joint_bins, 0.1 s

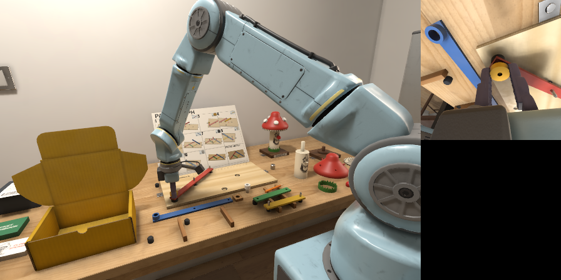R joints 66 50 6 101 -17 34 -55, 309 -465 46, 0 0 -100, -14 -99 0, 25. Torso joints 511. Base. Camera 377 144 403, -30 -91 -29, -94 33 -5

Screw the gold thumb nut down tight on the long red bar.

121 129 118 126 144 130 159 66 128 128 128 128
